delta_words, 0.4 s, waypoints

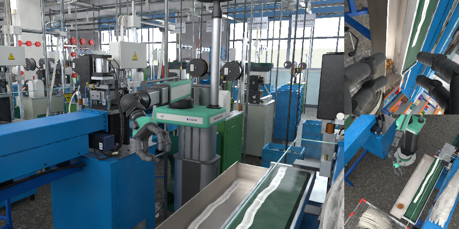R -44 299 945, 45 58 -67, 65 -74 -20, 39, tips 18 -28 147, 18 28 146, -18 28 146, -18 -28 146. Camera 1374, 0 18 98, 100 -1 0

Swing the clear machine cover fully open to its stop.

R right 136 down 3 near 46 tipaway 7 ccw 5 tipright 7 open 1t500500500i500500500m500500500r500500500
